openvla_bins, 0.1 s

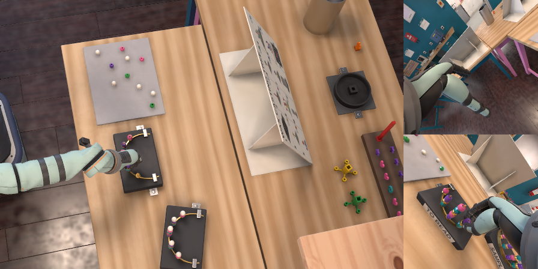R -209 87 1894, -9 38 92, 91 -35 23, 5, tips 12 31 104, 20 50 105, 6 48 105. L -456 -671 1918, -10 38 92, -93 28 -21, 81, tips 13 10 103, 18 -89 104, 3 -90 105. Base. Camera 1874, 9 -38 -92

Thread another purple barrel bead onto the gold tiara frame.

128 128 128 128 128 128 14 128 126 128 128 130 128 128 130 128 128 128 128 128 128 128 255 128 128 128 128 128 128 128 128 128 128 128 128
